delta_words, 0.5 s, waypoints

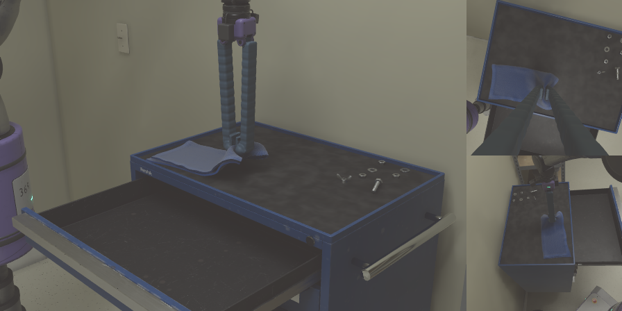R 5 489 1417, 0 100 0, 78 0 -63, 6. Camera 1530, -1 35 94, 100 2 0

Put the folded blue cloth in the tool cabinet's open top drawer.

R left 88 up 157 away 51 tipaway 0 open 1
